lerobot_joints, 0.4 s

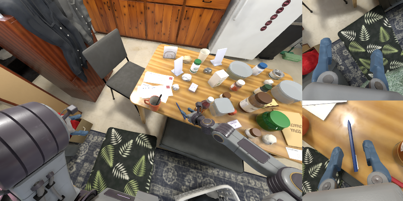R joints 89 47 67 98 18 13 96, 512 -149 60, 61 44 -66, 58 -81 0, 36. L joints 144 -13 -82 141 -70 -25 98, 258 351 215, 35 -13 -93, -68 -72 -15, 72. Torso joints 453. Base. Camera 222 15 672, 45 11 -89, 24 -97 0
{"right_j1.pos": 89.0, "right_j2.pos": 47.5, "right_j3.pos": 66.8, "right_j4.pos": 98.1, "right_j5.pos": 17.7, "right_j6.pos": 13.4, "right_j7.pos": 96.3, "right_grip.pos": 51, "left_j1.pos": 144.3, "left_j2.pos": -13.4, "left_j3.pos": -82.1, "left_j4.pos": 141.3, "left_j5.pos": -70.4, "left_j6.pos": -25.1, "left_j7.pos": 98.5, "left_grip.pos": 100, "t1.pos": 453.2, "forward.pos": 0.0, "left.pos": 0.0, "turn_left.pos": 0.0}

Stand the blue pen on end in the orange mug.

{"right_j1.pos": 86.8, "right_j2.pos": 44.6, "right_j3.pos": 66.6, "right_j4.pos": 94.8, "right_j5.pos": 15.8, "right_j6.pos": 13.6, "right_j7.pos": 96.2, "right_grip.pos": 12, "left_j1.pos": 144.3, "left_j2.pos": -13.4, "left_j3.pos": -82.1, "left_j4.pos": 141.2, "left_j5.pos": -70.4, "left_j6.pos": -25.1, "left_j7.pos": 98.5, "left_grip.pos": 100, "t1.pos": 453.2, "forward.pos": 0.0, "left.pos": 0.0, "turn_left.pos": 0.0}
